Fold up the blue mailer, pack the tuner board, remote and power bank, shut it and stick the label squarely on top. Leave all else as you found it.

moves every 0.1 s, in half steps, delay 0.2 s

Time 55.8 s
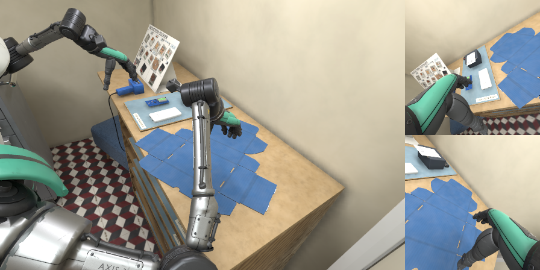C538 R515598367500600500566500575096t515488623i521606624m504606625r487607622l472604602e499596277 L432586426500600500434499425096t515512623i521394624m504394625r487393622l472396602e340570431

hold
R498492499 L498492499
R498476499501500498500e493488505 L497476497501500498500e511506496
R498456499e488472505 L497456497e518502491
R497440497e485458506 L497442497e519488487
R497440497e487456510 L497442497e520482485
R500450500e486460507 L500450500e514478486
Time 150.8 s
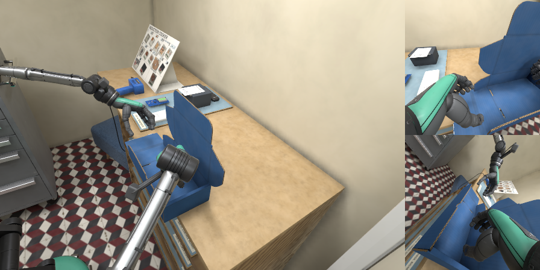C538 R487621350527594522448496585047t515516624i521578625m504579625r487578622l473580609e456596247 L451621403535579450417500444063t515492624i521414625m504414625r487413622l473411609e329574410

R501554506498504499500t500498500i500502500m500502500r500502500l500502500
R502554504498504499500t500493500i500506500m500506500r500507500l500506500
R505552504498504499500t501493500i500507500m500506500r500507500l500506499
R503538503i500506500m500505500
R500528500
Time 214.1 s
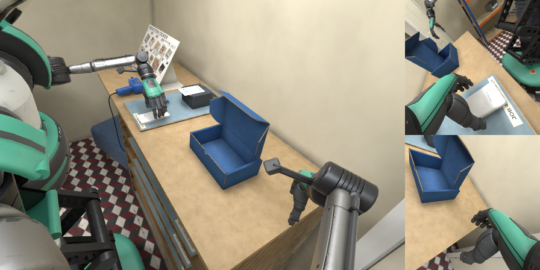C538 R562608323500600500542500591075t515502624i521591625m504592625r487592621l473592608e502557234 L451630452501600498444502583086t515504624i521402626m504403625r487402622l472402606e369583434

L502526501
L499516502
L498506499
hold
hold
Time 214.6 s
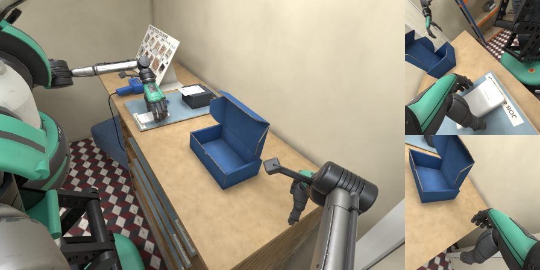C538 R562608323500600500542500591075t515502624i521591625m504592625r487592621l473592608e502557234 L452636452501600498446502584086t515504624i521402626m504403625r487402622l472402606e370586433

hold
L502502501
L500506503
L499508502
L499508502
L500508500
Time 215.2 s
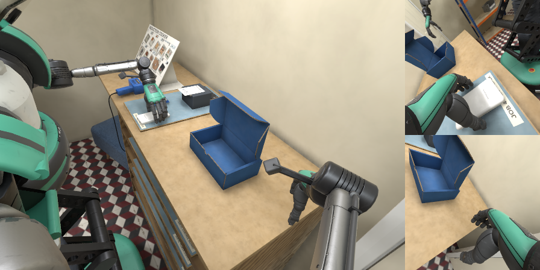C538 R562608323500600500542500591075t515502624i521591625m504592625r487592621l473592608e502557234 L452637452501600498446502584086t515504624i521402626m504403625r487402622l472402606e371586433

L500508500
L500500500
Lt499500500m500499500
hold
hold
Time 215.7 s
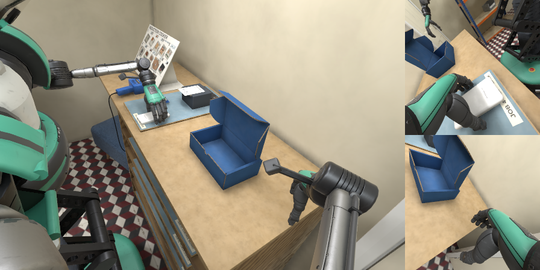C538 R562608323500600500542500591075t515502624i521591625m504592625r487592621l473592608e502557234 L452638452501600498446502584086t515504624i521402626m504403625r487402622l472402606e371586433

hold
Lt500499500
Lt500495500i500504500m500505500r501505500l500502501
hold
Lt500495500m500505500r500505500l500502501
L498500499t500494500i500503499m500505500r500505500l500504502
Lt500494500m500505500r500505500
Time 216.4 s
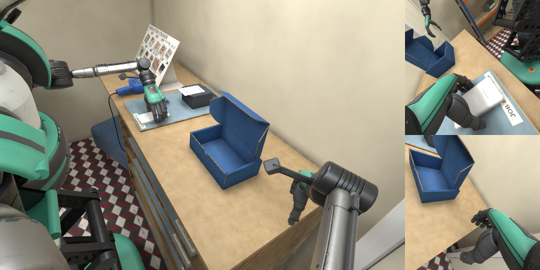C538 R562608323500600500542500591075t515502624i521591625m504592625r487592621l473592608e502557234 L452638452501600498446502584080t515501624i521406626m504407625r488407622l472404607e371586433

Lt500494500i500504500m500505500r500505500l500504502
Lt500494500i500506500m500505500r500505500l501503501
Lt500494500i500506500m500505500r500505500l501505501
Lt500494500i500505500m500505500r500505500l500504500
Lt500499500i500501500m500499500r499500500l499502500
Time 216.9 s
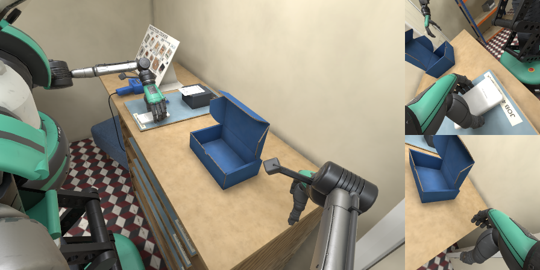C538 R562608323500600500542500591075t515502624i521591625m504592625r487592621l473592608e502557234 L452638452501600499446502584067t515495624i521413625m504414625r488414622l473411609e371586433

Lt500488500i500505500m500502500r500501500l499503499
Lt501477499i500510500m500505500r500502500
Lt502467496i500515499m500508499r501504500
Lt502469496m500508499
L500498500t502469495i499517498m500510498l500501500
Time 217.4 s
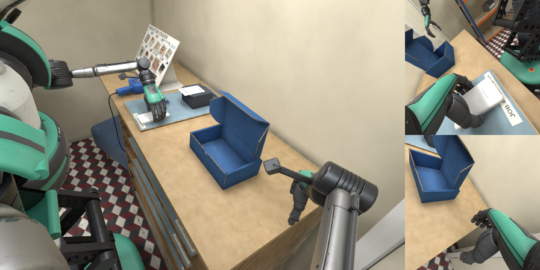C538 R562608323500600500542500591075t515502624i521591625m504592625r487592621l473592608e502557234 L452637452501600499446502584063t515493624i521415625m504415625r487416622l473419610e371586433

L500490500
L500476500
L500458500t501470495
L500456497
L500472497
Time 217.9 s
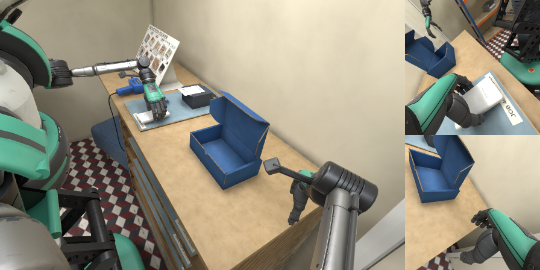C538 R562608323500600500542500591075t515502624i521591625m504592625r487592621l473592608e502557234 L452634452501600498446502584062t516492624i521415625m504415625r488416622l473419609e370585434

hold
hold
Lt500470496r500504500
L502494481501494498500
L509488442501480498500
L518482409498468499500
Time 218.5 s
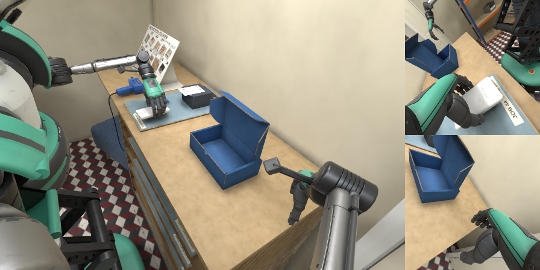C538 R562608323500600500542500591075t515502624i521591625m504592625r487592621l473592608e502557234 L452630452501600498446502584062t516493624i521415625m504415625r488416622l473419609e369584434

L528478399498464499500
L539474408498462499500t500469496
L548472420498462499500
L554470428497462497500
L559470432498462496500
